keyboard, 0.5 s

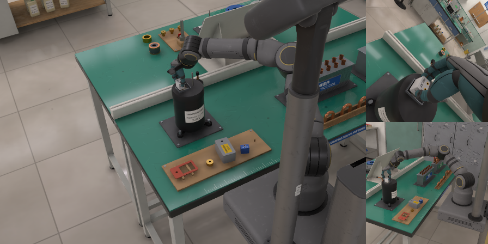R -72 879 1231, 2 100 1, -46 0 89, 26, tips 12 20 105, 20 58 105, 5 58 106. Base. Camera 1099, -5 66 75, 100 7 0

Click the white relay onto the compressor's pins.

> f6 s1 x15 thumb 0 -1 0
